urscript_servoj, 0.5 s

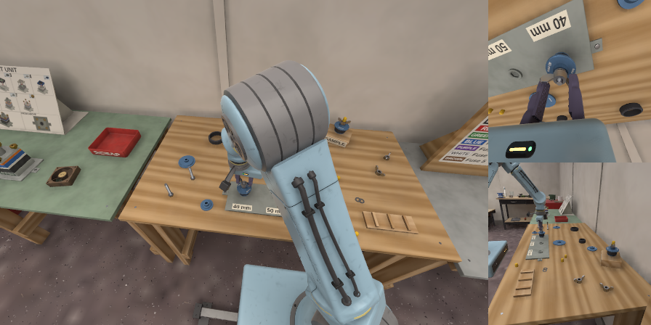R joints -55 31 -26 116 10 45 10, 423 259 86, -1 0 -100, 12 99 0, 32. Torso joints 508. Base. Camera 17 194 653, 65 8 -76, 12 -99 0
servoj([-0.9662, 0.5368, -0.4573, 2.0230, 0.1808, 0.7771, 0.1725])
rq_move(141)
set_torso([0.508])
set_base([0.000, 0.000, 0.0000])

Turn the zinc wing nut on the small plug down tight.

servoj([-1.0226, 0.5458, -0.5457, 2.0082, 0.2258, 0.8213, 0.3938])
